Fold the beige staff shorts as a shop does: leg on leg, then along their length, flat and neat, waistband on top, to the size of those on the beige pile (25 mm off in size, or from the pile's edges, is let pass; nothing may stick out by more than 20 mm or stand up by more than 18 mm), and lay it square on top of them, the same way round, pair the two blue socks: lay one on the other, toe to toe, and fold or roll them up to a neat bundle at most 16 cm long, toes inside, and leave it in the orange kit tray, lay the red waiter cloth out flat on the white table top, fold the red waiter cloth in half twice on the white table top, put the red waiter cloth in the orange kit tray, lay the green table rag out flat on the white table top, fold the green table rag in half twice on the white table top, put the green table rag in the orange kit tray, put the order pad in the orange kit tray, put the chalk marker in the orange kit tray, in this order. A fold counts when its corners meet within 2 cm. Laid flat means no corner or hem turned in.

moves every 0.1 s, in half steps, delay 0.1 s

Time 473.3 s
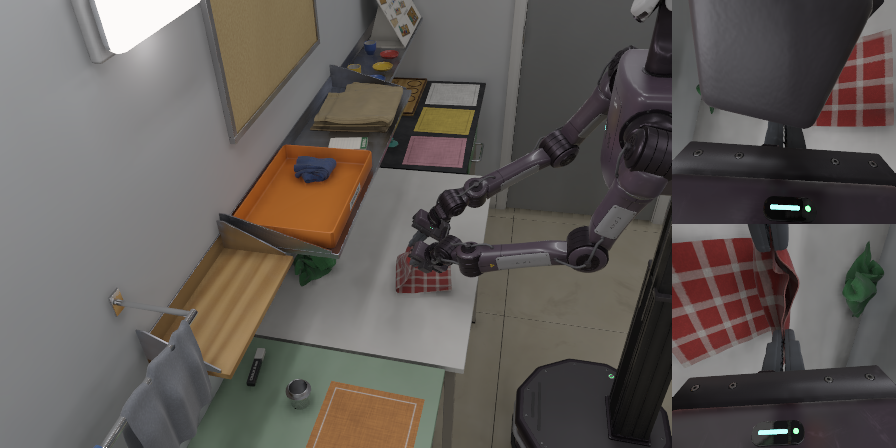C537 R535807623445582515419443512003e648737640 L533805599461569561581557488002e633744530

R525520497501500506500 L528522496501500506500
R526520495500500507500 L528524496500500507500
R526518495500500507500 L526522495500500507500
R525520497503500507500 L528522496501500506500e523504500
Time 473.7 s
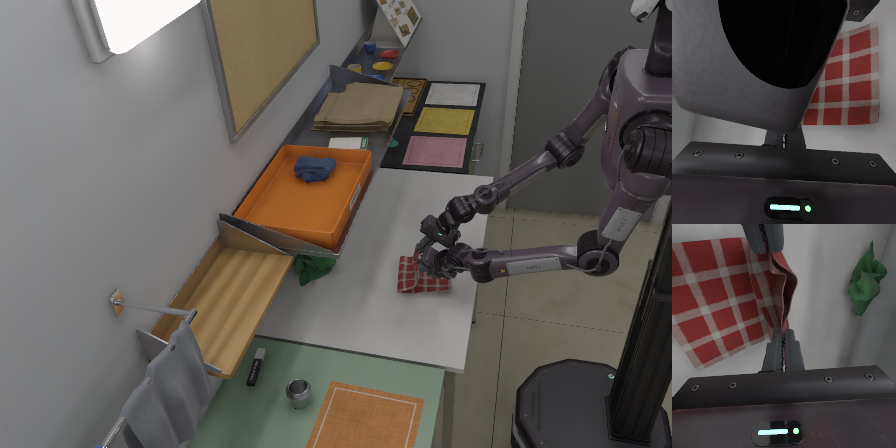C537 R540812622441579515421439512003e653739642 L539810598458567561579561488002e638745528

R525522497503500507500 L526522495501500506500
R525522497501500506500 L525524497500498507500
R523520498500500507500 L526526495500498507500
R524522496500500507500 L525524497503500507500
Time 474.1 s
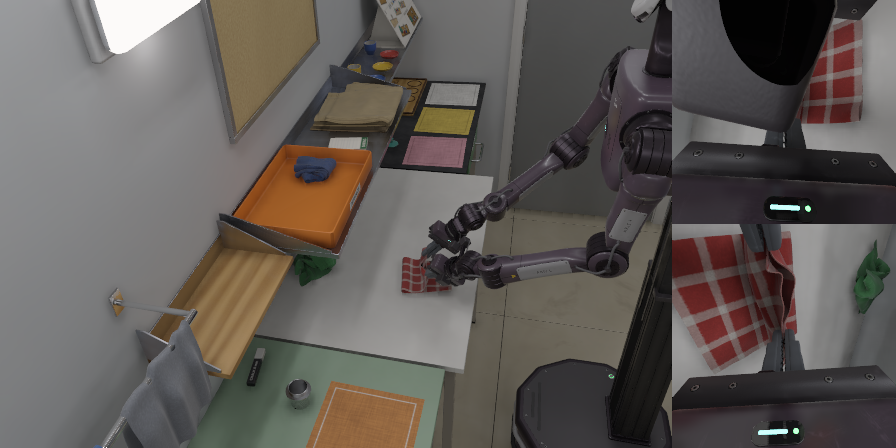C537 R545817621438576517424436512003e657741642 L545815597454564561576565488002e644747527

R525522497501500506500 L526524495501500506500
R526520495501498506500 L526522495501500506500
R526520495501500506500 L528522496500500507500
R524518496500500507500 L525520497500500507500
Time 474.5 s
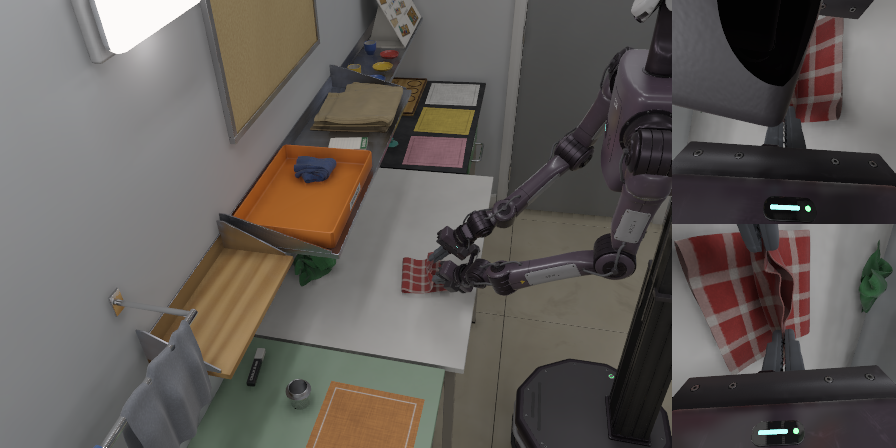C537 R550822621434573517427432511003e661742643 L550821596452562562573568489002e648747526

R521514497501500506500 L521518497501500506500
R517510499502500504500 L515512498
R508506498 L510506499501500503500
hold
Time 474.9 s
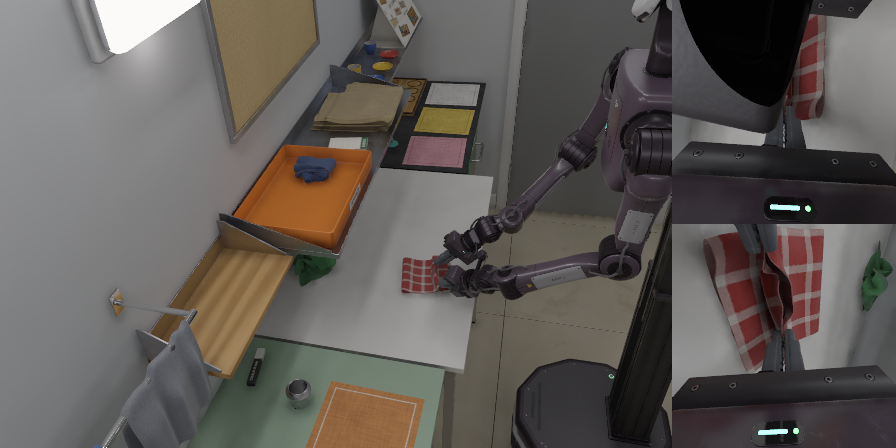C537 R554825620432571518430430510003e664743642 L554824596450560563570570489002e650747525

R503498499499500502500
hold
hold
hold
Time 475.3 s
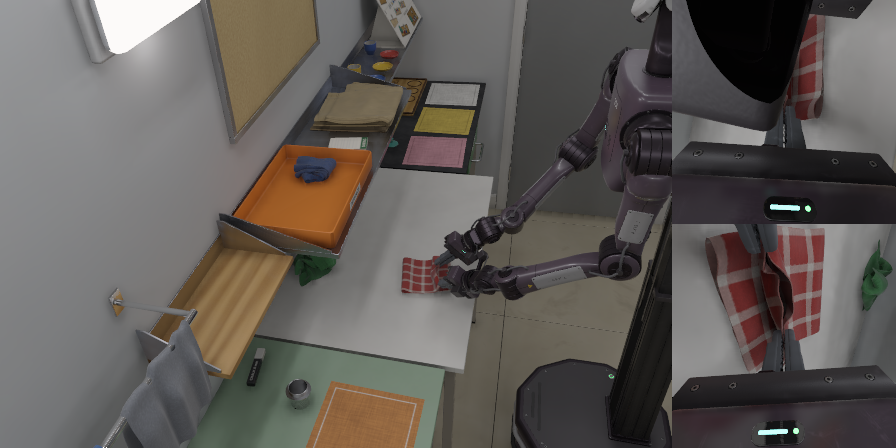C537 R554825620431571517430429511003e664743642 L554825596449559563570571489002e651747525

hold
R500500500 L501500498
R498500499 L498500499
hold
hold
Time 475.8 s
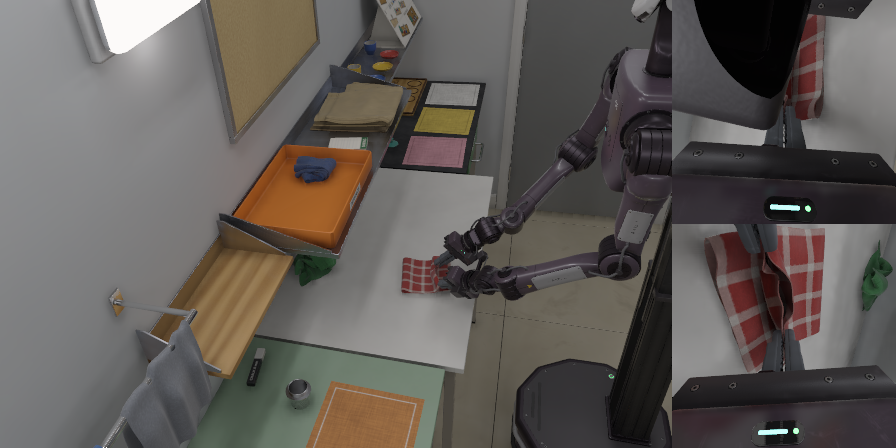C537 R554826620431571517430429511003e664743642 L554825596449559563570571489002e650747525

hold
R513504498501500506500 L514504497502500504500
R525512497502500508500 L525510497502500508500
R528514496502500508500 L528510496501500510500
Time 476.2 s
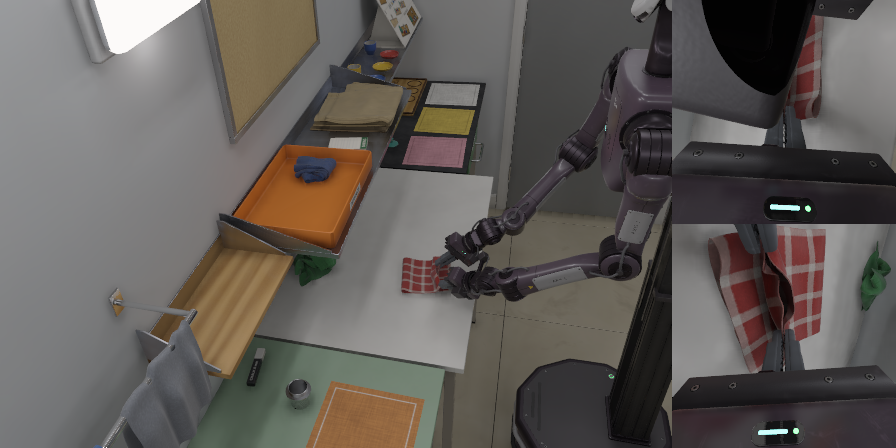C537 R555827620430569518432428511003e664743642 L555826596449558563569572490002e651747525

R524510496502500508500 L524506496501500510500
R515508498502500508500 L517508496500500507500
R511508497501500506500 L511508497501500506500
R507504500 L506504499
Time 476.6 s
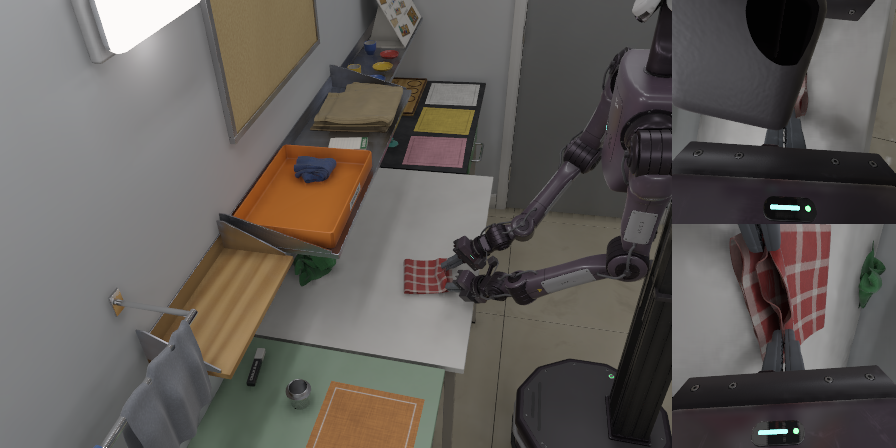C537 R560829619426565518436424510003e667744641 L560828595445555563564576490002e654747524

hold
L502498501
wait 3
R500498500499500502513 L500498500500500500514
R498496499499500502517 L500496500500500500518
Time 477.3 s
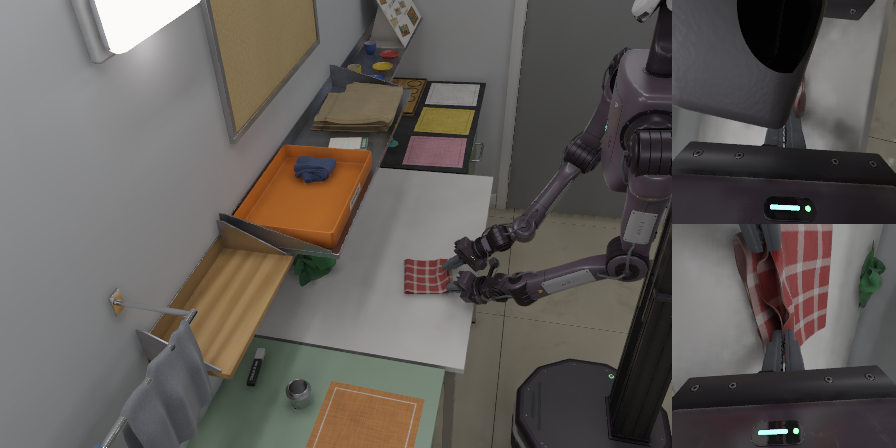C537 R560829619426564518436424510003e667744641 L560828595445554564563577490002e654747524

R498494499 L498492499
R496490500 L497492501
R494490501 L496492500
R497492501 L497492501
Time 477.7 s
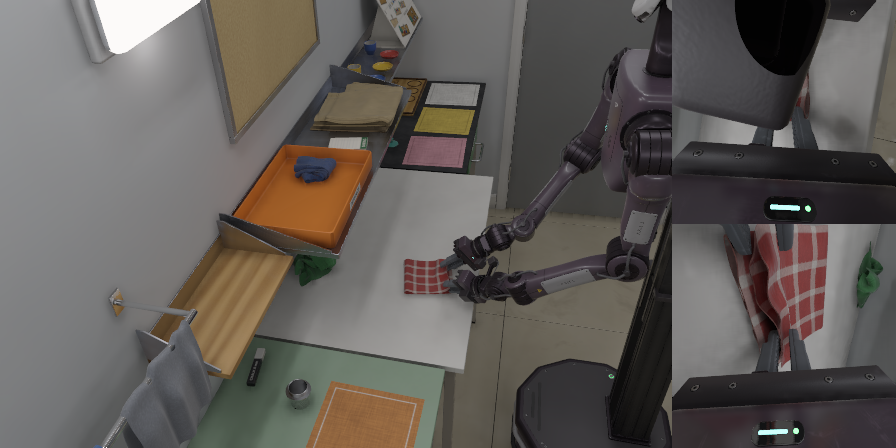C537 R559828619425564518437423510019e667744641 L559827595445554564563577490020e654747524

R511494497 L504492493
R525494494 L513494487
R535494493 L517494480e519498495
R536492492 L520494479
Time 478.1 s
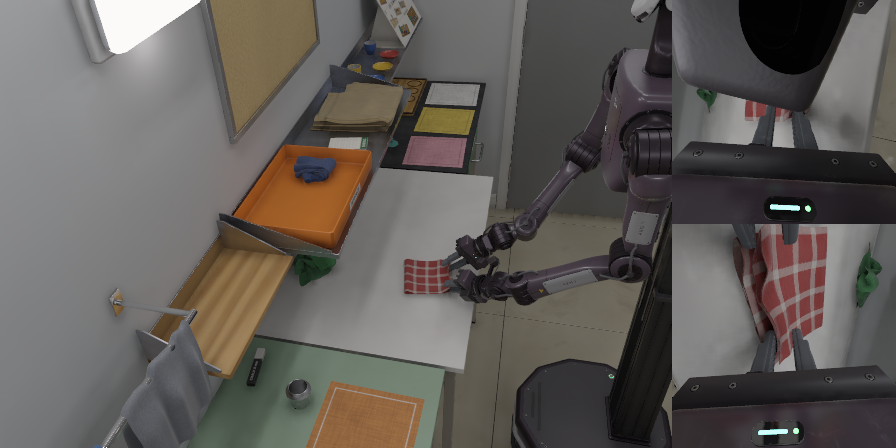C537 R562827618426564518436423510020e669744642 L560826593445554564564577490020e656747522

R536492492 L519492481
R532490494 L517492484
R523486493 L512488489
R512484496 L507486493
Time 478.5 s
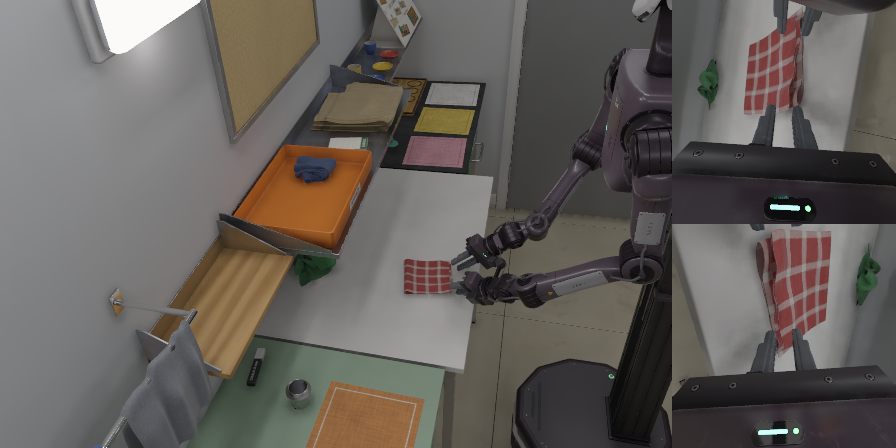C537 R569825617425564518436423510020e675745644 L564824589445554564564577490020e661747520

R506490499 L502490497
R503496499 L501496498
hold
hold
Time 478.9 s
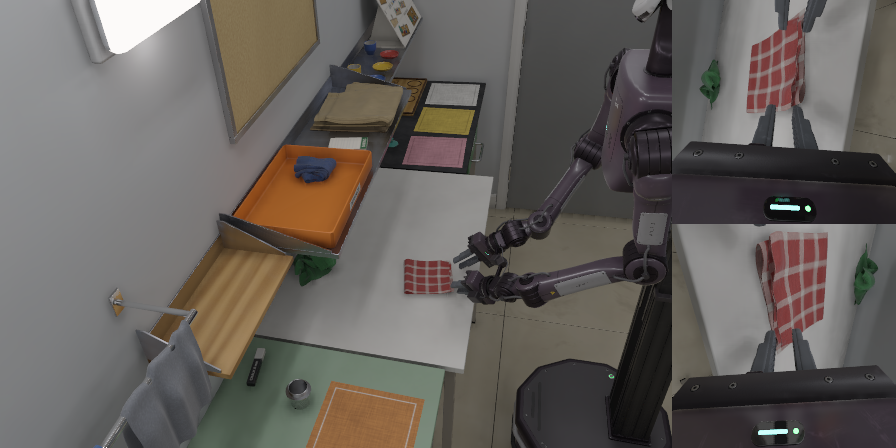C537 R570824616425564518437423510020e676745646 L564823589445554564563577490020e663747519

hold
hold
hold
hold
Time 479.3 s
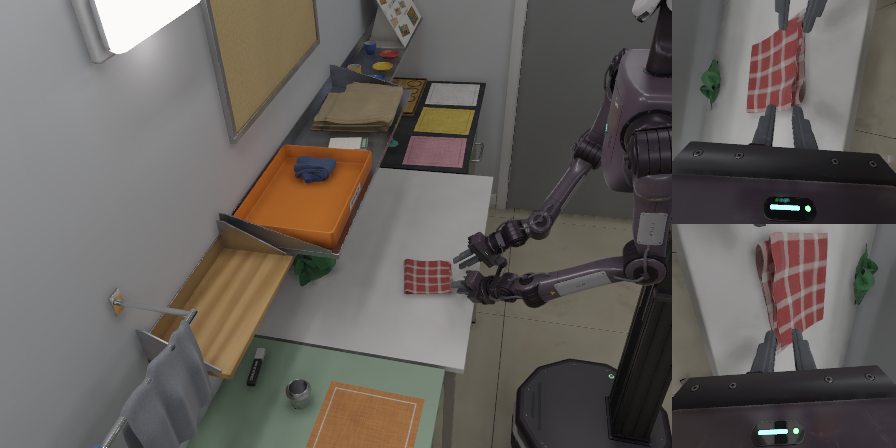C537 R570824616425564518437423510020e676745646 L564823589445554564563577490020e663747519

hold
hold
hold
hold
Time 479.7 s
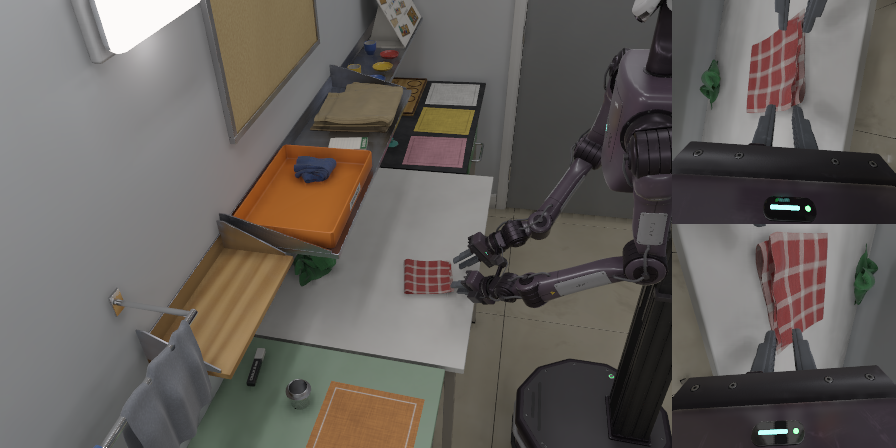C537 R570824616425564518437423510020e676745646 L564823589445554564563577490020e663747519

hold
hold
hold
hold
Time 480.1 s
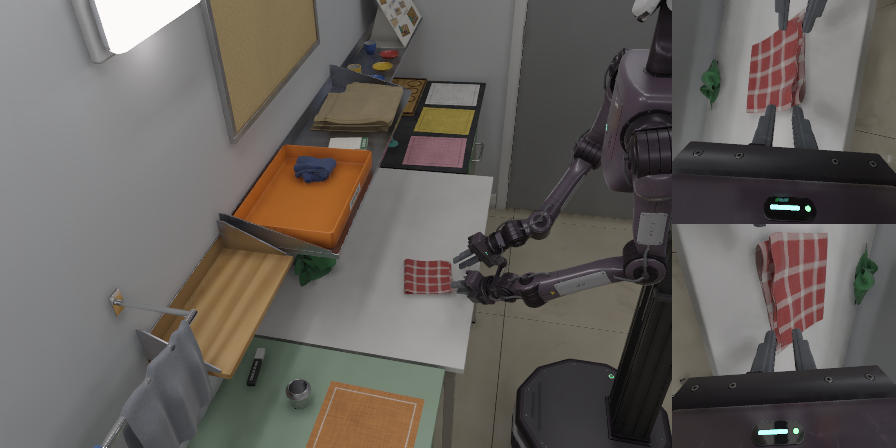C537 R570824616425564518437423510020e676745646 L564823589445554564563577490020e663747519

hold
hold
hold
hold
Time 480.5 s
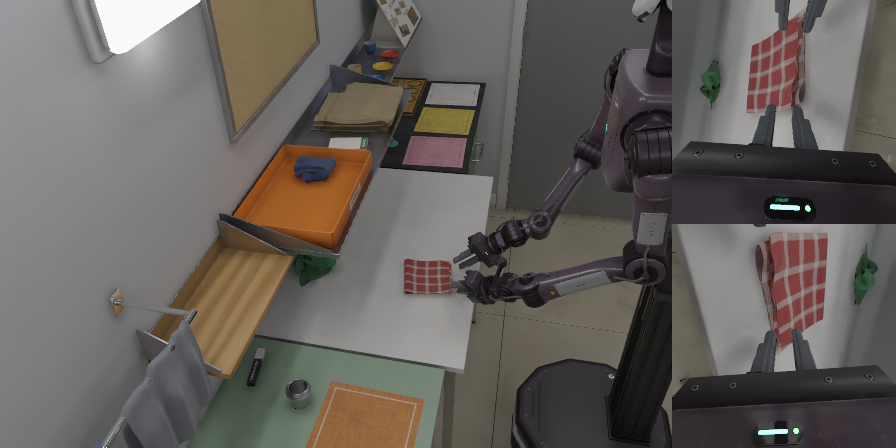C537 R570824616425564518437423510020e676745646 L564823589445554564563577490020e663747519

Le490500482
Le480500460
Le473500453
Le472498454
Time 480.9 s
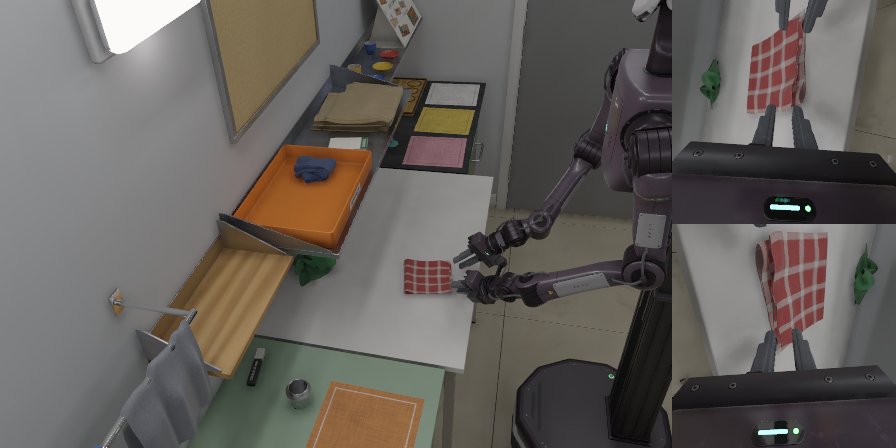C537 R570824616425564518437423510020e676745646 L564823589445554564563577490020e661747515

Le468496457
Le464496459
R498498503500498500500 L500498504500498500500e467496470
R473492516493486500500 L485496531493486500500e476502516
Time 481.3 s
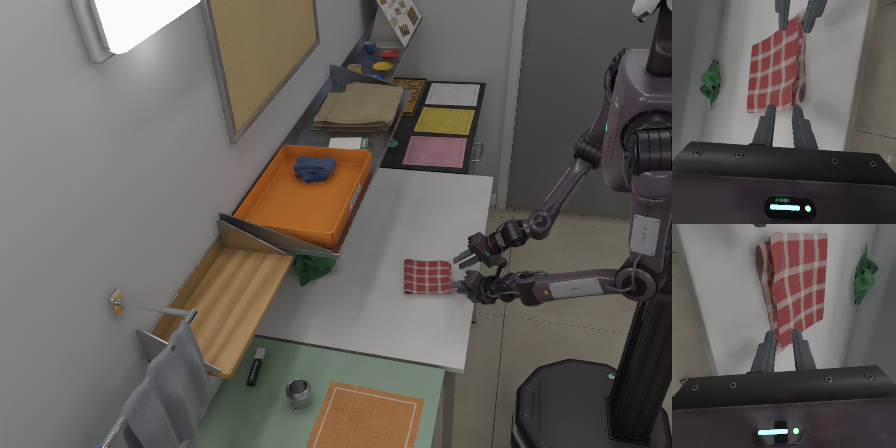C537 R570824616425564518437423510020e676745646 L564823589445554563564577490020e654746505

R446488530485474502500 L471496555485476502500e484510560
R445492532479470503500 L465498553482472503500e485510578
R455500526479470503500 L463502533479472503500e485504578
R462506519480472502500 L465506518480474502500
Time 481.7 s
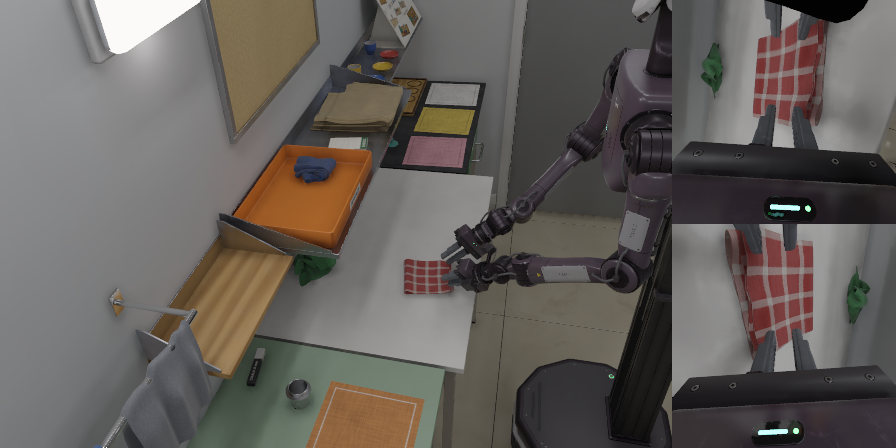C537 R560822622423564497436423507020e674742654 L557823598434559547564577493020e650747514

R467512515480472502500 L470512514483476501500
R471518508478472501500 L475518510483476501500
R479520508480474502500 L481520507483478501500
R488514504487484502500 L491516504490486501500e467488545
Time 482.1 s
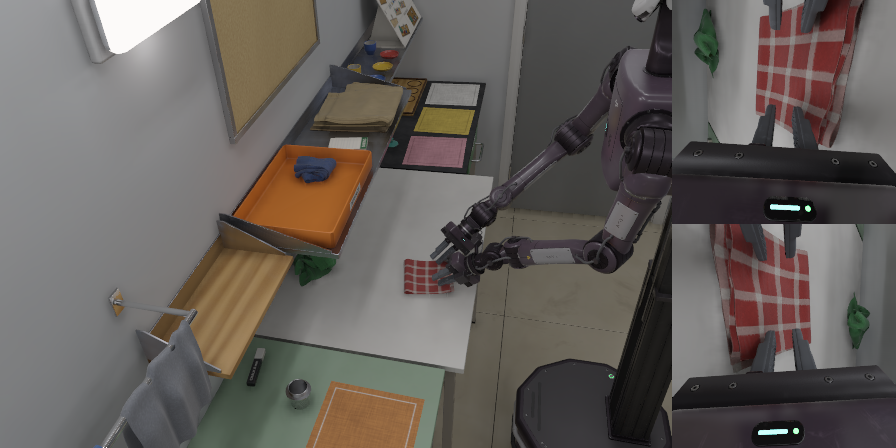C537 R552826625425560472436423506020e665738658 L550826601427563526564577494020e645746531

R497508501 L498510499e474494515
R502506497 L500508493e481496505
R502508497 L500506496e483496504
L500506496498500499500
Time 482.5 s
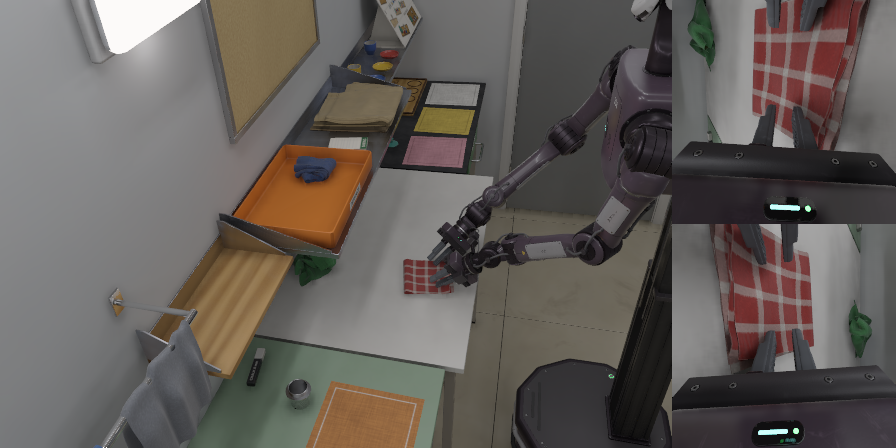C537 R551828626426558466437423506019e660737656 L549828602425563521564577495019e641744536

hold
hold
R507508497501502498500 L503506495
R513508494 L509506494500502500500
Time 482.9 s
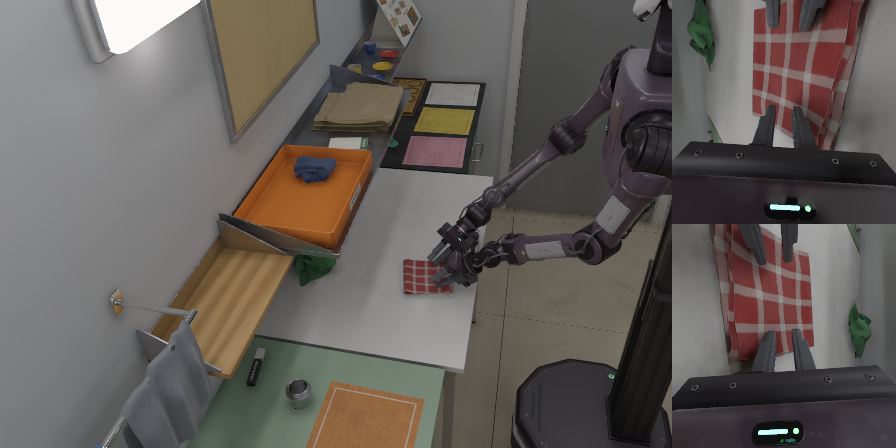C537 R551828626426558466437423506019e659737656 L549828602425563520563577494019e640744537

R524508491501504498500 L516506489500506500500
R533508488502506497500 L527506484499508497500
R544508485502508497500 L537506483499508497500
R548508483501510498500 L539506482499508497500
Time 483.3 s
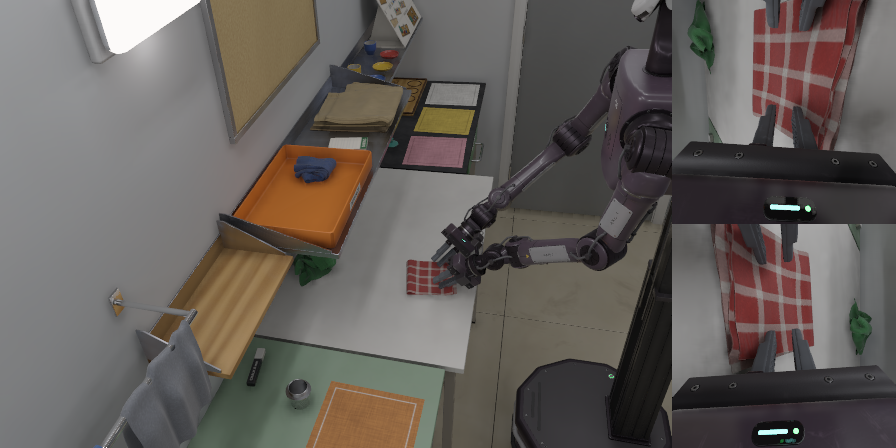C537 R555828624425558469437423508019e663738657 L552828600426563523563577492019e642745532

R550508484499510497500 L539506482501510498500
R548508483499508497500 L538506481501510498500
R547508482501508498500 L538506481499510497500
R548508483502510497500 L538506484498510499500
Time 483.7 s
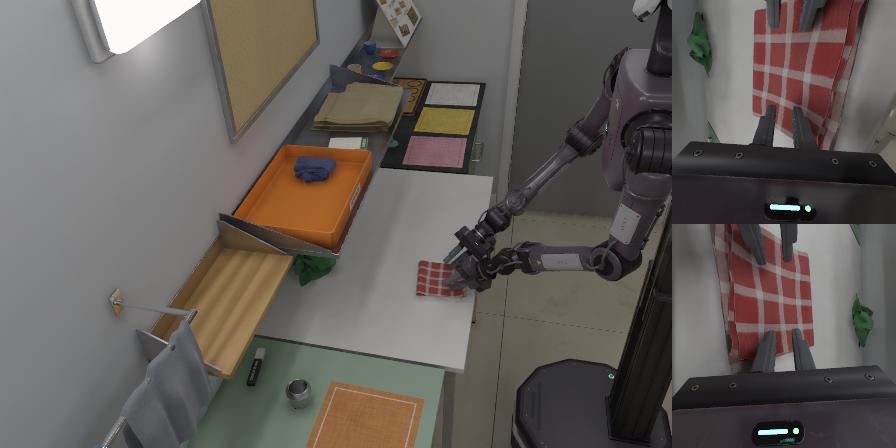C537 R564828620423558473438423513019e673740657 L560828597428563529562577488019e647747524

R548508483502510497500 L539506482498508499500
R548508483501508498500 L539506482499508497500
R546508483501508498500 L536506484501508498500
R539508486499508497500 L530506486501508498500
